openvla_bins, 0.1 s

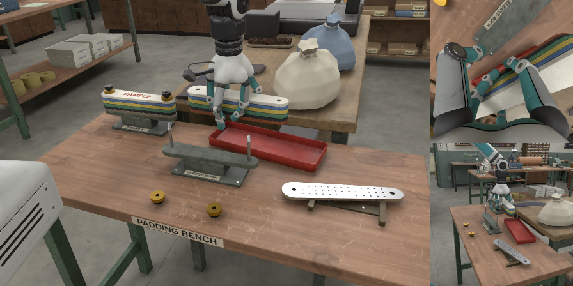R 40 -71 836, 6 85 53, 46 -49 74, 104, tips 0 -55 147, 21 -8 151, 36 51 149, -37 51 149, -8 -6 147. Base. Camera 1333, -6 -85 -53

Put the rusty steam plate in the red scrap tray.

132 127 130 128 130 128 145 128 128 128 128 128 128 128 128 128 128 128 128 128 128 128 128 128 128
